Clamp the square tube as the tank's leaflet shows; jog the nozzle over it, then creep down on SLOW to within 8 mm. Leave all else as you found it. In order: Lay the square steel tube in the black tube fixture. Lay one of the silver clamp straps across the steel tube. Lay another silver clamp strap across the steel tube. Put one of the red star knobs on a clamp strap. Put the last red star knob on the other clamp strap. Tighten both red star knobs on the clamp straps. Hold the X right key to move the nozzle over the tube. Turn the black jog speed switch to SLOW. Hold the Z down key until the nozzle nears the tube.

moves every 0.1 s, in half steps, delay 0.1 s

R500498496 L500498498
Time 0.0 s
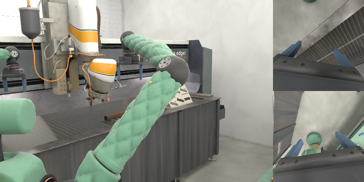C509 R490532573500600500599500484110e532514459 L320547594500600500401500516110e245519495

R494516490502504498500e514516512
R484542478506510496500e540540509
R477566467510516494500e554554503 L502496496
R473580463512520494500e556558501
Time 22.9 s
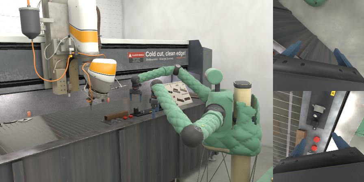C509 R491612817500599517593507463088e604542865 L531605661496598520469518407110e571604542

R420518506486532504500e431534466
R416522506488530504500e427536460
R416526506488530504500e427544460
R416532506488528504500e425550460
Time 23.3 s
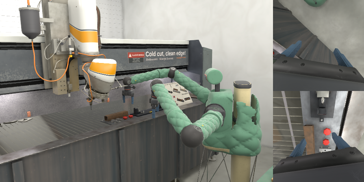C509 R473617818501600507581503441088e591549858 L531605661496598520469518407110e571604542

R420532506490524504500
R434526507492520502500
R450520505494514502500
R476508501
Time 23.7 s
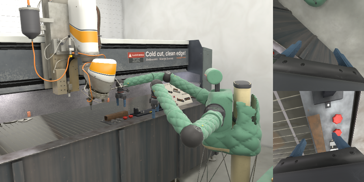C509 R457624819501600500571499429088e580557852 L531605661496598520469518407110e571604542

R496500502500502502500
hold
hold
hold
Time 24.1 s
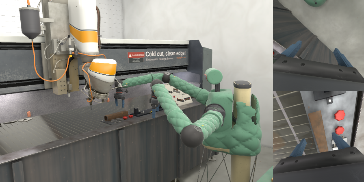C509 R456624819500600500570500429088e579558851 L532605661496598520469518407110e571604542

hold
hold
R504496502
hold
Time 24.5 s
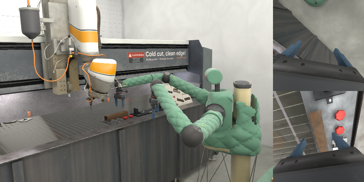C509 R456624819500600500570500429088e579558851 L531605661496598520469518407110e571604542

R504498502
hold
hold
R488516488
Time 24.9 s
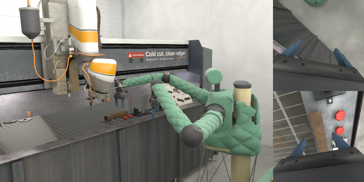C509 R456625819500600500570500429088e579558851 L531605661496598520469518407110e571604542

R475538471
R467556461
R467564461500500502500e449546457
R477566471e459544465
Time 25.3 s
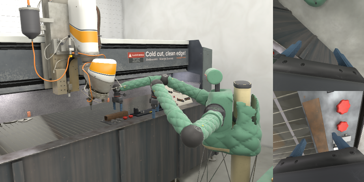C509 R449636811500600500570500429088e571564845 L531605661496598520469518407110e571604542

R490560490e468542479
R500546500
R504534502
R504518500
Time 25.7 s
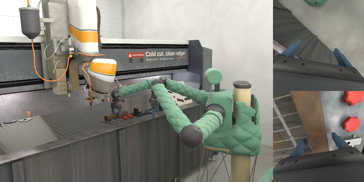C509 R448648810500600500570500429088e569569844 L532605661496598520469518407110e571604542

R502502500
hold
R502496502500500500460
R504496502500500500460
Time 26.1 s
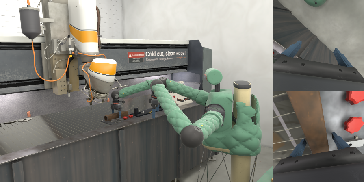C509 R448649809500600500570500429088e569570844 L531605661496598520469518407110e571604542

R504498502500500500460
R502496502500500500460
R502496500500500500460
R502496500500500500490
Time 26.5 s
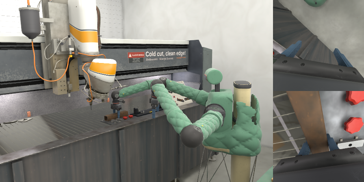C509 R448649810500600500570500429050e569570844 L531605661496598520469518407110e571604542

R502496500500500500490
R502496502500500500490
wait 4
R502470500
R502442500
R504408502500500502500
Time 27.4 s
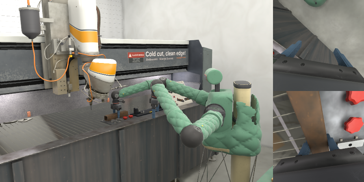C509 R447646810500600500570500429050e569568844 L531605661497598520469518407110e571604542

R508388502
R518386508e506468488
R532404519e516468500
R553440535498502502500e535474531
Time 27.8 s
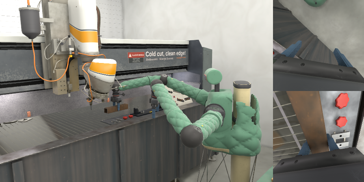C509 R450625811499600500570501429050e575558845 L532605661496598520469518407110e571604542

R575470550e553482555
R587486560e561490565
R591488558498500500500e563494565
R589490554e563496561
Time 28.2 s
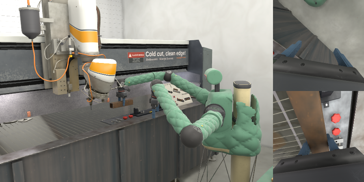C509 R466621821498600499570501428050e591553861 L531605661496598520469518407110e571604542

R589490556498502500500e565500559
R589492556e569504558
R589492558498502502500e571506556
R589492558e571508552
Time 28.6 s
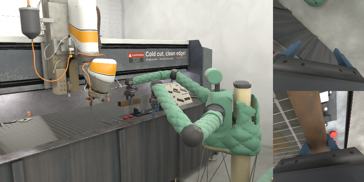C509 R484621833498600498569500428050e609552875 L531605661496598520469518407110e571604542

R589492556e571510548
R589492556e571512546
R587492556498502500500e573516544
R587492556e577520544
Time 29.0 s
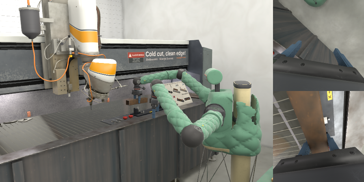C509 R503621846497600497569500427050e629554887 L532605661496598520469518407110e571604542

R589494556e575542548
R589496558498500500500e577558552
R583508554e573556544
R559532539500502502500e547540527
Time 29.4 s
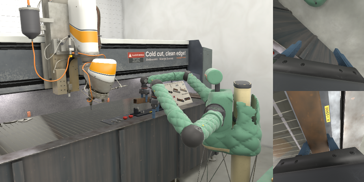C509 R522621858496600496568500427050e648564898 L532605661496598520469518407110e571604542

R538554523e524532517
R516554506e498524508
R504544500e488518504
R502522498e484508500
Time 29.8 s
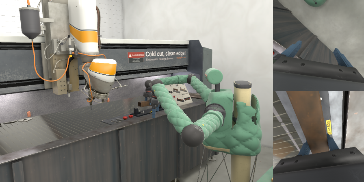C509 R528634862496600496568500427050e652570901 L531605661496598520469518407110e571604542

R504506498e486502498
R504496498e488500498
Re486502498
R502492500
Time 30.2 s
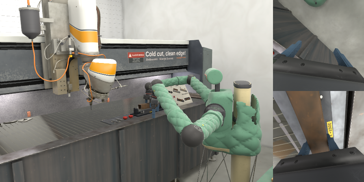C509 R529637862495600496568500426050e652571901 L532605661496598520469518407110e571604542

hold
hold
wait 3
R502488498
hold
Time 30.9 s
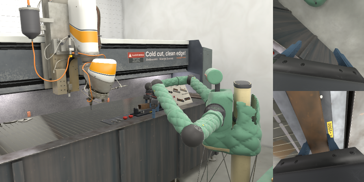C509 R529637862496600496568500427050e652571901 L532605661496598520469518407110e571604542

hold
R502490498
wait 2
R502494498498500500500
R502498498
R502502498
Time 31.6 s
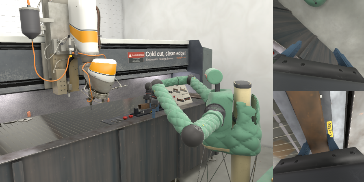C509 R528638862496600496568500427050e652572901 L532605661496598520469518407110e571604542

R504502498
R504500500
R504500502500500500500
R504500502500500498500e486496496
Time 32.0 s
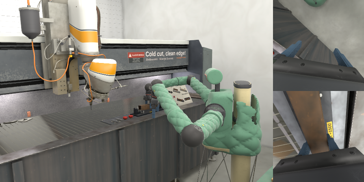C509 R529640862496600496568500427050e652573902 L531605661496598520469518407110e571604542

R504498500502500498500
R502498500504500498500
R502500500504500496500e478512500
R502500498504500496500e478520502
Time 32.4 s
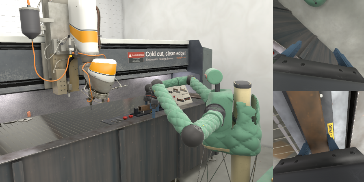C509 R529642862498600498568500427050e650573901 L532605661496598520469518407110e571604542

R502500498502500496500e478514500
R502498500e482506498
R502498500e486504498
Re488502498
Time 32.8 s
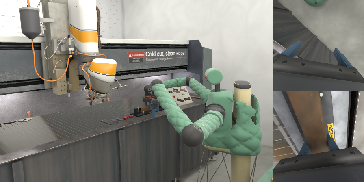C509 R529644862500600499568499427050e649575902 L531605661496598520469518407110e571604542

hold
hold
hold
R502492500500500500500
hold
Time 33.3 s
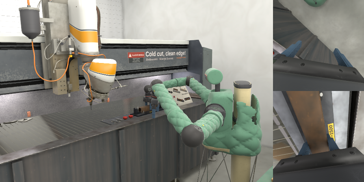C509 R529644862500600500568500427050e649575902 L531605661496598520469518407110e571604542

hold
hold
R502490500
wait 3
R502490498500500500520
R502496498
hold
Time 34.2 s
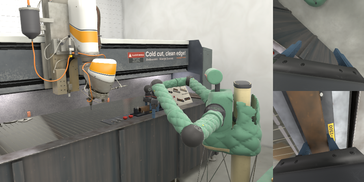C509 R529644862500600500568500427054e649575902 L532605661496598520469518407110e571604542

hold
hold
R504484502
R504456502
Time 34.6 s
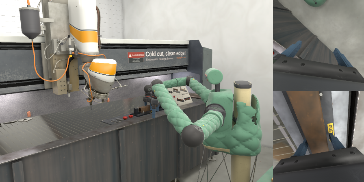C509 R529642862500600500568500427070e649575902 L531605661496598520469518407110e571604542

R500428496500496500500
R492412490500488500478e482468486
R475424469500480500500e458462477
R453456445500472500500e431468470
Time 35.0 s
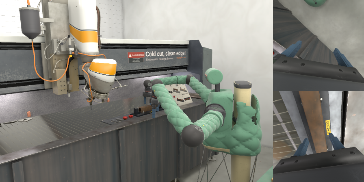C509 R526626859500600500574500433053e646568899 L532605661496598520469518407110e571604542

R439482433500466500500e415476466
R437492433500464500500
R443496437500464500500
R447498439500464500500
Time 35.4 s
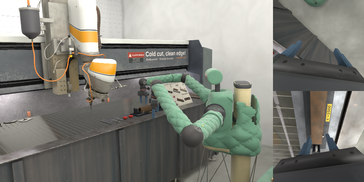C509 R512624844501600500589499455048e630564892 L531605661496598520469518407110e571604542

R449496443498464502500e427494466
R451498445498464502500
R453496445500464502500
R453498447500464500500
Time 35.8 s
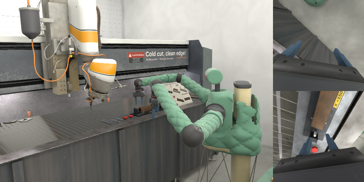C509 R501624831500600500598500481048e616563885 L531605661496598520469518407110e571604542

R453498447500466500500
R453498447500464502500e431502456
R453498447500464502500e433502455
R453496447500464502500e433508455
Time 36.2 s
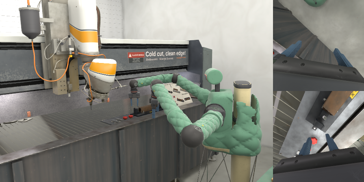C509 R490624819501600500600499508048e603563877 L531605661496598520469518407110e571604542

R451496445500464500500e431512452
R451498445500466500500e433512451
R449498443498464502500e431514446
R447498441498464502500e431516442
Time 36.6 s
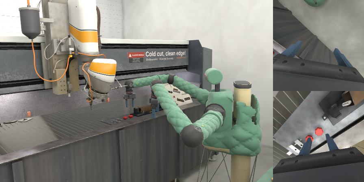C509 R478624807501600500593500536048e590564867 L531605661496598520469518407110e571604542

R445506441500464502500
R445518437500464502500
R447534439500468500500
R449546443500470500500
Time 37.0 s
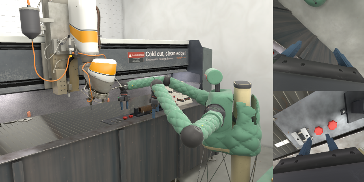C509 R466628792501600500581499559048e577569854 L531605661496598520469518407110e571604542

R457546455500478502500
R467538461500486502500e453530451
R481522476
R494506490
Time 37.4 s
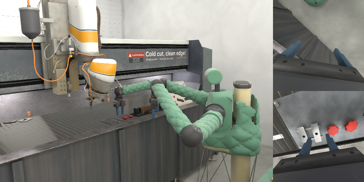C509 R458637784501600500573499568048e569573846 L531605661496598520469518407110e571603542

hold
hold
hold
hold
hold
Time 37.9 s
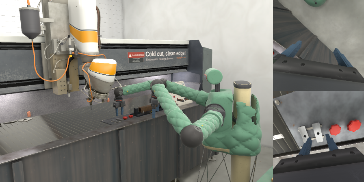C509 R458637784501600500573500568048e568574846 L531605661496598520469518407110e571604542

R502498502
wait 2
R502500502
R502524502
R502548500500500502500
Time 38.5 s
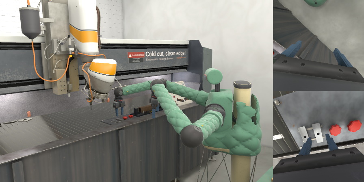C509 R457640784500600500573500568048e568575846 L532605661496598520469518407110e571604542

R500552500
R502540502
R504520502
hold
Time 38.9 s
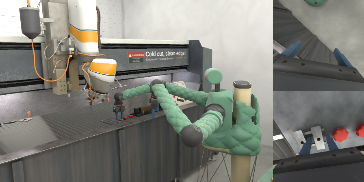C509 R457649784500600500573500568048e567580847 L531605661496598520469518407110e571604542

R502494500
R502496500500500500460
R502496502500500500460
R502496502500500500460
